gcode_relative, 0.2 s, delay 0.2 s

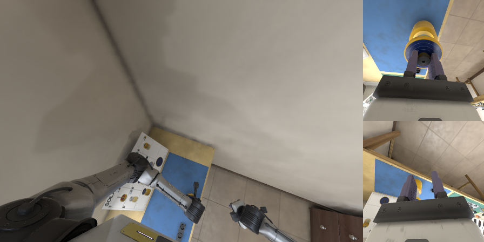R 188 -285 209, -1 1 -100, -76 -65 0, 36. L 128 -73 158, -1 0 -100, -2 -100 0, 27. Base. Camera 216 21 1014, 39 15 -91, 35 -94 0

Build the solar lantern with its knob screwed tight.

T2 G91 G1 X0.7 Y-0.3 Z-0.1 A0.2 B0.3 C-22.4 S0.0
